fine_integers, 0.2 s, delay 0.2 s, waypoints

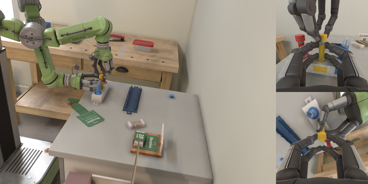R 568 -6 116, 5 10 -99, -90 43 0, 18, tips 18 -17 146, 18 17 147, -18 6 143, -18 -6 143. L 556 -22 68, 99 17 0, 17 -99 0, 12, tips 18 13 146, 18 -14 146, -18 -14 146, -18 13 146. Base. Camera 841 -1114 679, -7 87 -50, 98 14 11
56805,-582,11568,-16281,25794,868,1795,1809,-1654,14644,1842,1741,14657,-1842,556,14337,-1842,-625,14342,55618,-2223,6795,-21295,-1772,-21376,1160,1842,1321,14586,1842,-1439,14608,-1842,-1435,14610,-1842,1311,14620,0,0,0

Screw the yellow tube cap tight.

57567,-1686,11568,-3504,30067,165,327,1823,-546,14240,1842,113,13970,-1842,-238,13999,-1842,83,13955,55662,-2216,6781,-21414,-1651,-21348,0,1841,378,14213,1842,-34,14080,-1842,160,13970,-1842,-279,13970,27,-33,0
